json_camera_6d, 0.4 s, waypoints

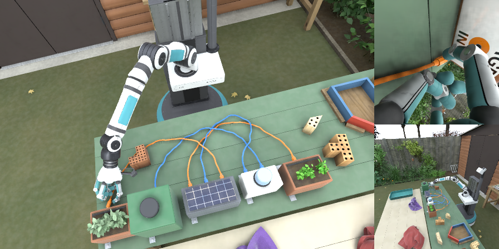R -334 316 1018, -10 97 23, -74 8 -67, 41, tips 0 30 96, 27 -9 146, 16 22 108, -17 23 147, 16 4 113. Base. Camera 1028, -10 -47 -88
{"arm": {"position": [-0.334, 0.316, 1.018], "rotation": [0.663, 0.235, -0.710, -0.742, 0.081, -0.666], "gripper": 0.041, "thumb": [0.000, 0.030, 0.096], "index": [0.027, -0.009, 0.146], "middle": [0.016, 0.022, 0.108], "ring": [-0.017, 0.023, 0.147], "little": [0.016, 0.004, 0.113]}, "base": [0.000, 0.000, 0.000]}

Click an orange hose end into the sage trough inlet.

{"arm": {"position": [-0.333, 0.320, 1.028], "rotation": [0.664, 0.234, -0.710, -0.741, 0.082, -0.666], "gripper": 0.039, "thumb": [0.000, 0.028, 0.100], "index": [0.028, -0.008, 0.147], "middle": [0.016, 0.022, 0.109], "ring": [-0.017, 0.023, 0.147], "little": [0.019, 0.006, 0.107]}, "base": [0.000, 0.000, 0.000]}
